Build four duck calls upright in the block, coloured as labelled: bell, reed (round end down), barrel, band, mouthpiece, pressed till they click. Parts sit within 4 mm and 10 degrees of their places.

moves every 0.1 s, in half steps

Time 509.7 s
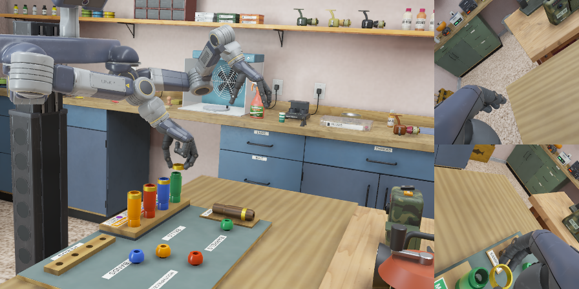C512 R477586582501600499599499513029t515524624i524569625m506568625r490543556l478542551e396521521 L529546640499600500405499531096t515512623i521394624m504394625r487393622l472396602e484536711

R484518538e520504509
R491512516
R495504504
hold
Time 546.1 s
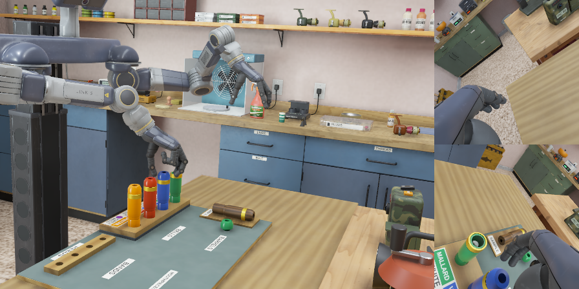C512 R470588569503600502598497522046t515516624i524577625m506577625r490540564l478540557e380526515 L529546640499600500405499531096t515512623i521394624m504394625r487393622l472396602e484537711

R517454492499508502500r500500502l501500502
R540472484499512502500r500500502
R561498474500514500500e545500512
R575522469500514500500l500499501e556514514
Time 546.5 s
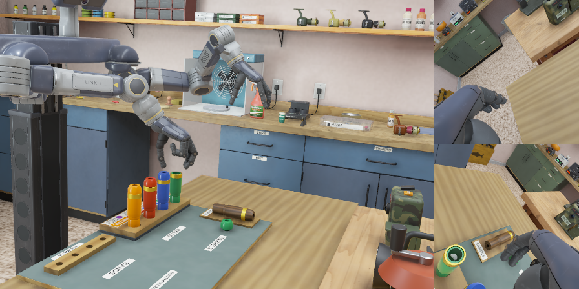C512 R478582565502600502599498513046t515516624i524577625m506578625r490540566l479540559e386523517 L529546640499600500405499531096t515512623i521394624m504394625r487393622l472396602e484537711

R580538465499514502500e564528517
R579546467499514502500e564534520
R576550467498516499500e563536524
R576554467498516499500e563536529
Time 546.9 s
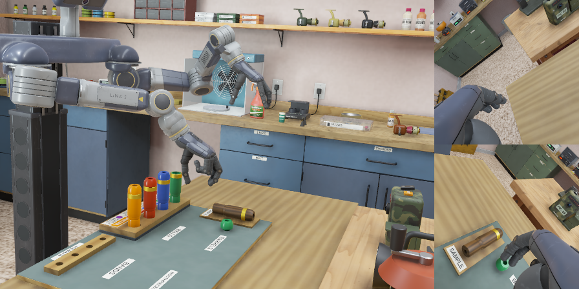C512 R496592558501600501600499502046t515516624i524577625m506578625r490540566l479539560e399529521 L529546640499600500405499531096t515512623i521394624m504394625r487393622l472396602e484537711

R574556466498514499500e561536532
R569560470498514499500
R561562474498516499500
R539552483498514499500
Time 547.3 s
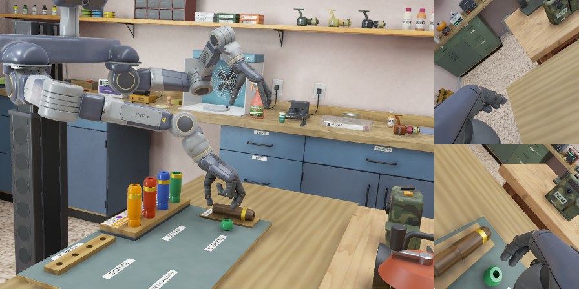C512 R512605551500600501600500491046t515516624i524577625m506578625r490540566l479539560e412538528 L529546640499600500405499531096t515512623i521394624m504394625r487393622l472396602e484537711

R518538491498510499500
R504518498
R498506499
R497500501500500500500
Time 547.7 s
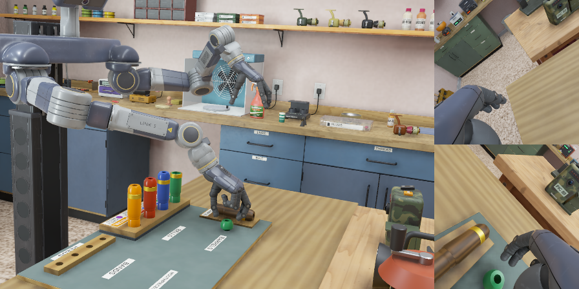C512 R514610550500600500599500487046t515516624i524577625m506578625r490540566l479539560e414541531 L529546640499600500405499531096t515512623i521394624m504394625r487393622l472396602e484537711

R497498501
hold
hold
hold
R497510501
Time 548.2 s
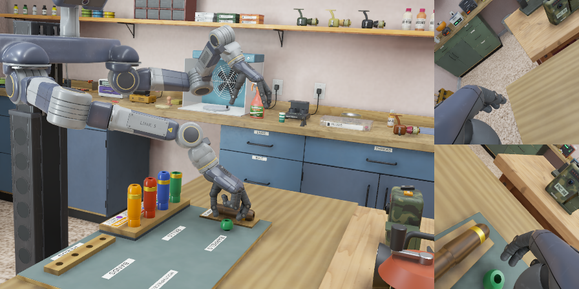C512 R514610550500600500599500487046t515516624i524577625m506578625r490540566l479539560e414541531 L529546640499600500405499531096t515512623i521394624m504394625r487393622l472396602e484537711

R497524501t500504500i500497500m500497500
R497530501t500505500i500496500m500496500
R497526501t500505500i500496500m500496500e505510506
R497514501t500504500i500496500m500496500
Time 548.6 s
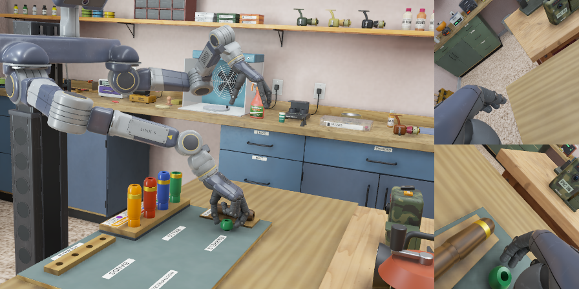C512 R514616550500600500599500487039t515520624i524574625m506574625r490540566l479539560e415544531 L529546640499600500405499531096t515512623i521394624m504394625r487393622l472396602e484537711

Rt500504500i500496500m500496500
Rt500504500i500496500m501496500
Rt500504500i500496500m501496500
Rt500504500i500496500m500496500
